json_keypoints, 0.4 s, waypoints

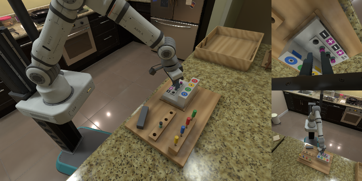R 674 169 114, 27 15 -95, -53 85 -2, 17. Camera 665 -398 601, -25 68 -69, 96 29 -7
{"arm": {"points": [641.7, 150.9, 228.5, 684.0, 153.3, 114.7, 664.1, 184.8, 114.1]}}

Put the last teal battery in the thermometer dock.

{"arm": {"points": [614.4, 12.1, 231.8, 658.0, 5.3, 117.8, 638.0, 48.2, 117.4]}}
